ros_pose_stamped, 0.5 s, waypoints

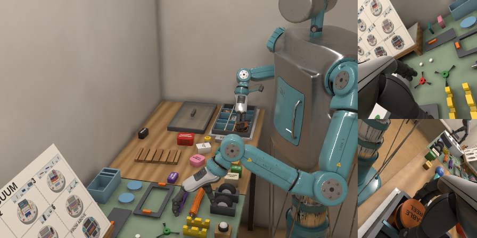R 152 -385 832, 2 -1 -100, 47 88 0, 53, tips 15 11 124, 24 78 125, 6 79 125. L 524 238 907, 0 0 -100, -100 0 0, 96, tips 15 12 123, 21 -106 124, 4 -106 125. Base. Camera 758 1203 1668, -18 -89 -43, -98 21 -3
right_pose: {position: {x: 0.1521, y: -0.3846, z: 0.8321}, orientation: {x: 0.241, y: 0.971, z: -0.004, w: 0.011}}
right_gripper: {position: 0.0527}
right_thumb: {thumb_x: 0.0150, thumb_y: 0.0109, thumb_z: 0.1244}
right_index: {index_x: 0.0244, index_y: 0.0784, index_z: 0.1251}
right_middle: {middle_x: 0.0064, middle_y: 0.0787, middle_z: 0.1252}
left_pose: {position: {x: 0.5236, y: 0.2384, z: 0.9066}, orientation: {x: -0.707, y: 0.707, z: 0.000, w: 0.000}}
left_gripper: {position: 0.0960}
left_thumb: {thumb_x: 0.0152, thumb_y: 0.0120, thumb_z: 0.1231}
left_index: {index_x: 0.0212, index_y: -0.1056, index_z: 0.1242}
left_middle: {middle_x: 0.0041, middle_y: -0.1062, middle_z: 0.1253}
base: {forward: 0.0000, left: 0.0000, turn_left: 0.000}

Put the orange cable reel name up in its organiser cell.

right_pose: {position: {x: 0.1523, y: -0.3845, z: 0.8294}, orientation: {x: 0.241, y: 0.970, z: -0.005, w: 0.011}}
right_gripper: {position: 0.0550}
right_thumb: {thumb_x: 0.0149, thumb_y: 0.0098, thumb_z: 0.1244}
right_index: {index_x: 0.0243, index_y: 0.0800, index_z: 0.1251}
right_middle: {middle_x: 0.0064, middle_y: 0.0803, middle_z: 0.1254}
left_pose: {position: {x: 0.5236, y: 0.2387, z: 0.9064}, orientation: {x: -0.707, y: 0.707, z: 0.000, w: 0.000}}
base: {forward: -0.0002, left: 0.0005, turn_left: 0.000}
